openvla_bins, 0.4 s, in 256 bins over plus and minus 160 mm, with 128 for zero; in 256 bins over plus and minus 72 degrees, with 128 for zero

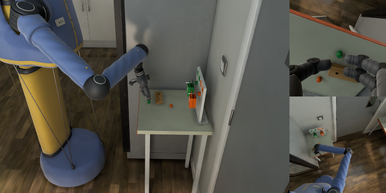R 19 -1 1750, 26 78 57, -24 -52 82, 25, tips 0 -25 159, 15 23 160, -15 23 160. Base. Camera 1073, 0 -81 -58

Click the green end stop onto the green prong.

137 149 146 126 115 148 42 128 128 128 128 128 128 128 128 128 128 128 128
